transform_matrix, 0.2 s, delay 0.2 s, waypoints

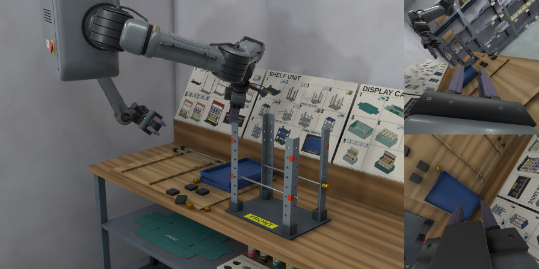R 543 25 256, 3 42 -91, 41 82 40, 41. L 356 311 161, 3 -100 -1, -64 -1 -76, 34. Base. Camera -342 -1674 754, 39 87 -28, 91 -41 -1
right matrix: -0.913 0.407 0.025 0.543 0.379 0.823 0.423 0.025 0.151 0.396 -0.906 0.256; gripper: 0.041
left matrix: -0.764 -0.644 0.029 0.356 -0.030 -0.010 -0.999 0.311 0.644 -0.765 -0.012 0.161; gripper: 0.034
base: 0.000 0.000 0.000

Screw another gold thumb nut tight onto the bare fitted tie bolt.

right matrix: -0.975 0.222 0.022 0.508 0.218 0.926 0.309 0.034 0.048 0.306 -0.951 0.214
left matrix: -0.768 -0.639 0.037 0.356 -0.028 -0.023 -0.999 0.311 0.640 -0.769 0.000 0.160
